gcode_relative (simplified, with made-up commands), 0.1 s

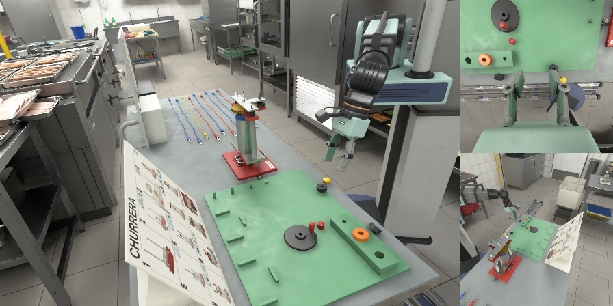R 265 575 150, 27 15 -95, 50 -86 0, 47. Base. Camera 372 1265 568, 22 -84 -49, -97 -20 -9

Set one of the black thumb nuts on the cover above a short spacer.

G91 G1 X-15.1 Y14.1 Z-11.2 A0.6 B-0.8 C-0.1 S47.3
